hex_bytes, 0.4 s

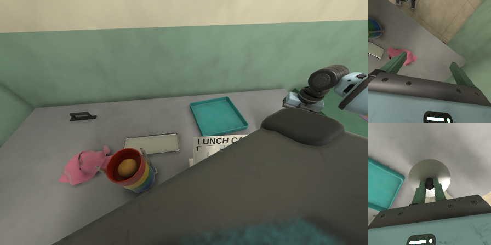R 464 429 358, 1 100 0, 88 -1 -48, 21. L -503 226 -64, 0 100 0, -88 0 -48, 110. Base. Head -29 52. Camera 571, 0 78 62, 100 0 0

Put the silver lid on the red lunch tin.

5EE47D58C7FA80C7E7FF4800800800800800800000800800800800800
